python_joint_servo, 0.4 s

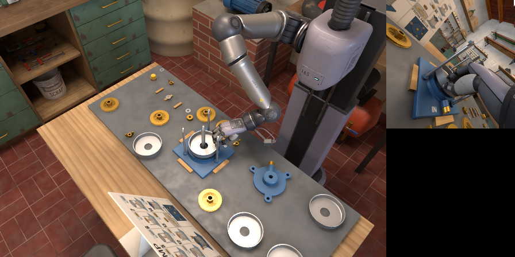R joints 112 17 46 120 -133 -95 141, 491 -81 932, 36 -26 -90, 77 -46 44, 0, tips 15 36 104, 18 46 105, 6 44 104, -11 45 102. Torso joints 784. Base. Camera 938 305 1755, -41 -47 -78, -73 68 -3
arm.servo_j([1.962, 0.292, 0.803, 2.094, -2.328, -1.666, 2.458])
arm.gripper.move(0.000)
arm.move_thumb(0.015, 0.036, 0.104)
arm.move_index(0.018, 0.046, 0.105)
arm.move_middle(0.006, 0.044, 0.104)
arm.move_ring(-0.011, 0.045, 0.102)
torso.move(0.784)
base.move(0.000, 0.000, 0.000)

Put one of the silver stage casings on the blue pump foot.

arm.servo_j([1.938, 0.268, 0.781, 2.077, -2.351, -1.681, 2.483])
arm.move_thumb(0.008, 0.067, 0.085)
arm.move_index(0.016, 0.024, 0.092)
arm.move_middle(0.004, 0.035, 0.100)
arm.move_ring(-0.010, 0.039, 0.100)
